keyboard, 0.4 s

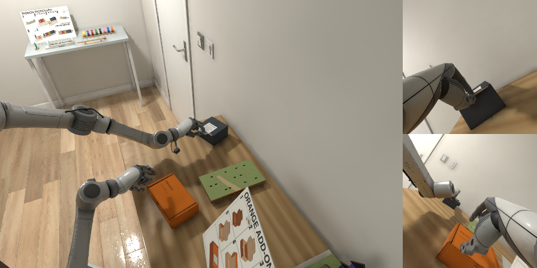R -246 789 631, 42 84 36, 63 -55 55, 38, tips 12 13 134, 16 88 135, 6 47 80, -11 44 71. L -30 826 965, 59 68 44, -54 74 -41, 0, tips 18 -44 133, 17 -60 135, 7 -48 77, -11 -43 69. Base. Camera 908, -3 66 75, 100 4 0

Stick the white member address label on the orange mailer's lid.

R> x1 L> a1 r4 s1 thumb -1 1 0 middle 0 0 -4 ring 0 -1 -4
